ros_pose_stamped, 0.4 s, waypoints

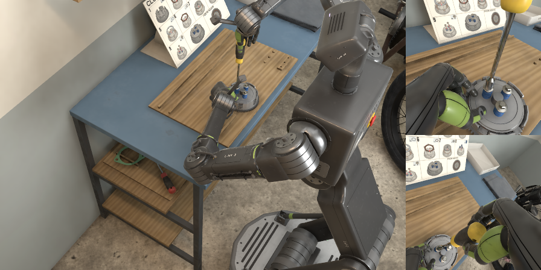R 442 -211 277, 1 0 -100, 42 -91 0, 24, tips 15 29 124, 21 68 125, 4 67 125, -13 63 122, -27 65 109. L 442 -182 56, -21 -62 -76, -94 33 -1, 10, tips 19 -28 124, 17 -63 125, 7 -44 73, -10 -41 65, -21 -39 59. Base. Camera -167 980 1434, 34 -53 -78, -84 -55 1
right_pose: {position: {x: 0.4418, y: -0.2109, z: 0.2771}, orientation: {x: -0.977, y: -0.215, z: -0.008, w: 0.001}}
right_gripper: {position: 0.0237}
right_thumb: {thumb_x: 0.0147, thumb_y: 0.0291, thumb_z: 0.1237}
right_index: {index_x: 0.0212, index_y: 0.0683, index_z: 0.1251}
right_middle: {middle_x: 0.0036, middle_y: 0.0673, middle_z: 0.1251}
right_ring: {ring_x: -0.0128, ring_y: 0.0629, ring_z: 0.1217}
right_little: {little_x: -0.0275, little_y: 0.0651, little_z: 0.1089}
left_pose: {position: {x: 0.4416, y: -0.1824, z: 0.0564}, orientation: {x: 0.541, y: -0.766, z: 0.203, w: 0.282}}
left_gripper: {position: 0.0102}
left_thumb: {thumb_x: 0.0187, thumb_y: -0.0280, thumb_z: 0.1243}
left_index: {index_x: 0.0168, index_y: -0.0628, index_z: 0.1245}
left_middle: {middle_x: 0.0066, middle_y: -0.0437, middle_z: 0.0725}
left_ring: {ring_x: -0.0095, ring_y: -0.0407, ring_z: 0.0651}
left_little: {little_x: -0.0212, little_y: -0.0395, little_z: 0.0586}
base: {forward: 0.0000, left: 0.0000, turn_left: 0.000}

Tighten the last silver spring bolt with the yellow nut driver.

right_pose: {position: {x: 0.4415, y: -0.2101, z: 0.2771}, orientation: {x: -1.000, y: 0.013, z: -0.006, w: -0.001}}
right_gripper: {position: 0.0370}
right_thumb: {thumb_x: 0.0149, thumb_y: 0.0197, thumb_z: 0.1239}
right_index: {index_x: 0.0215, index_y: 0.0769, index_z: 0.1254}
right_middle: {middle_x: 0.0037, middle_y: 0.0759, middle_z: 0.1253}
right_ring: {ring_x: -0.0128, ring_y: 0.0717, ring_z: 0.1217}
right_little: {little_x: -0.0275, little_y: 0.0744, little_z: 0.1089}
left_pose: {position: {x: 0.4409, y: -0.1801, z: 0.0462}, orientation: {x: 0.545, y: -0.764, z: 0.195, w: 0.286}}
left_gripper: {position: 0.0137}
left_thumb: {thumb_x: 0.0156, thumb_y: -0.0271, thumb_z: 0.1244}
left_index: {index_x: 0.0155, index_y: -0.0663, index_z: 0.1255}
left_middle: {middle_x: 0.0066, middle_y: -0.0437, middle_z: 0.0723}
left_ring: {ring_x: -0.0096, ring_y: -0.0408, ring_z: 0.0643}
left_little: {little_x: -0.0213, little_y: -0.0394, little_z: 0.0583}
base: {forward: 0.0001, left: 0.0003, turn_left: 0.000}
